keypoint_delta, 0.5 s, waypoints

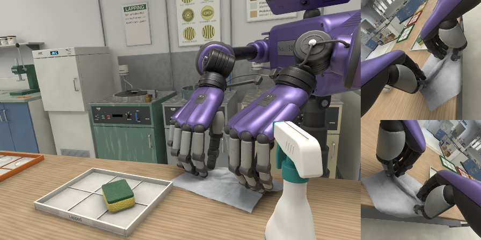R 55 347 726, 1 100 -2, -61 -1 -79, 31, tips 26 56 217, 37 113 219, 7 112 219, -22 114 213, -48 118 191. L 161 327 597, 0 100 0, 93 0 36, 0, tips 26 -72 218, 37 -94 220, 7 -89 220, -22 -88 213, -49 -92 191. Camera 373, -2 26 97, 100 7 0

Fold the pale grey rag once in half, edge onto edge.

R503506504496499496502499503t500499501i500494501m500496500r500496500l500493500 L500500500t505462484i498522491m501510495r500500500l500500500
